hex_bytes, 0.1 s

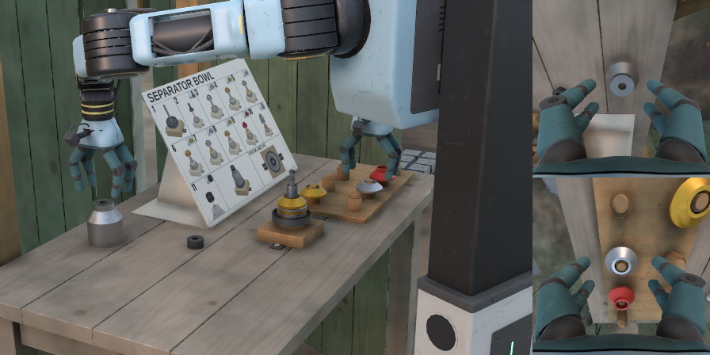R 224 574 1687, 0 100 0, -89 0 46, 80, tips 19 -48 131, 19 48 131, -19 48 131, -19 -48 131. L -309 536 1478, 1 100 0, -89 1 46, 66, tips 19 41 131, 19 -41 131, -19 -41 131, -19 41 131. Base. Camera 640, 0 33 94, 100 0 0

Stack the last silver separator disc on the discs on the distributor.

8007FD8868008008005B27F48638018007B98028007AC802800868801800800800800800800665800800800800800800800800800800800800800800800
